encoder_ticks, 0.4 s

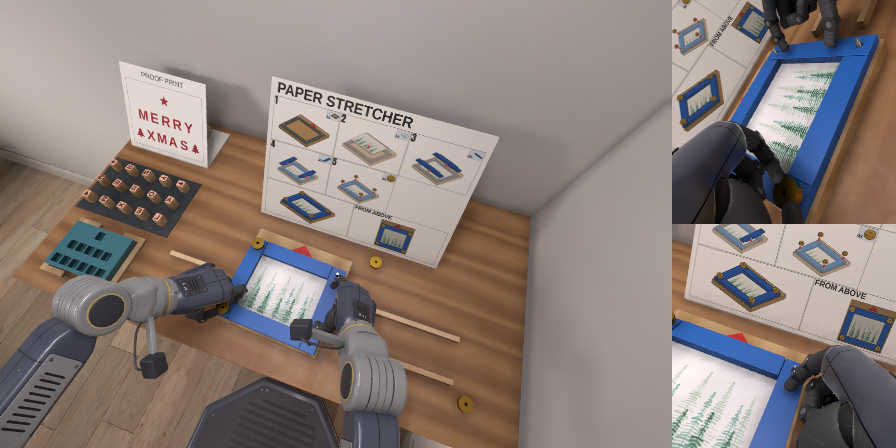R joints -9 -12 -4 100 14 -47 17, 406 -59 847, 1 43 -90, 100 -3 -1, 44, tips 16 8 123, 15 90 124, 6 43 74, -10 40 66, -22 39 59. L joints -8 -20 6 108 25 -59 -43, 340 130 835, 0 1 -100, -79 62 0, 10, tips 21 -29 106, 18 -64 108, 7 -44 64, -10 -41 58, -22 -41 52. Torso joints 686. Base. Camera 261 -104 1470, 45 12 -88, 33 -94 4
1950,1908,2003,3190,2208,1517,2237,44,16,8,123,15,90,124,6,43,74,-10,40,66,-22,39,59,1956,1823,2112,3279,2338,1372,1564,10,21,-29,106,18,-64,108,7,-44,64,-10,-41,58,-22,-41,52,686,0,0,2048

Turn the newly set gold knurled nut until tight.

1949,1909,2001,3177,2207,1520,2236,48,13,5,123,14,92,124,6,43,75,-10,40,66,-22,39,60,1944,1842,2143,3264,2390,1332,1475,11,20,-27,107,17,-65,108,7,-44,65,-10,-41,58,-22,-41,53,685,0,0,2048
